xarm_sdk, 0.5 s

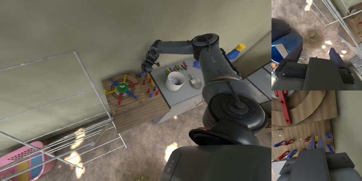R 469 -539 94, 19 29 -94, 84 -54 0, 11. L 320 250 554, 0 0 -100, 0 -100 0, 94. Base. Head -55 62. Camera 197 -53 835, 27 -39 -88, -82 -58 0
right.set_servo_cartesian([468.6, -538.7, 93.8, 179.8, -20.3, 57.2])
right.set_gripper_position(101)
left.set_servo_cartesian([319.7, 250.0, 554.3, 180.0, 0.0, 0.0])
left.set_gripper_position(850)
base.move(0.0, 0.0, 0.0)
head.move(-54.7, 61.7)

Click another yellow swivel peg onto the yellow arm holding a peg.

right.set_servo_cartesian([498.9, -466.0, 201.6, 180.0, -20.3, 57.3])
right.set_gripper_position(2)
left.set_servo_cartesian([319.8, 249.9, 554.3, 180.0, 0.0, 0.0])
base.move(0.1, 0.0, 0.0)
